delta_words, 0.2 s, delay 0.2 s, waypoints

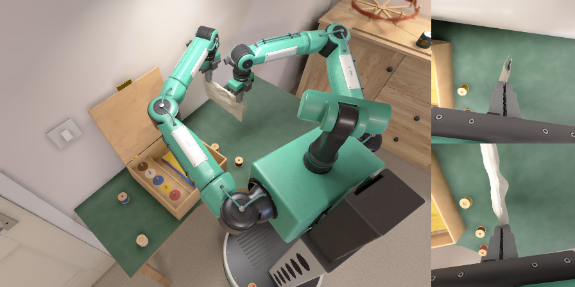R 87 758 764, 0 100 0, 70 0 72, 2. L -46 757 897, 0 100 0, 70 0 72, 2. Base. Camera 1019, -2 82 58, 100 2 0

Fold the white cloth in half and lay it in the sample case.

R left 1 up 1 near 2 tipaway 0 close 2 L left 1 up 1 near 1 tipaway 0 close 2 B445604517
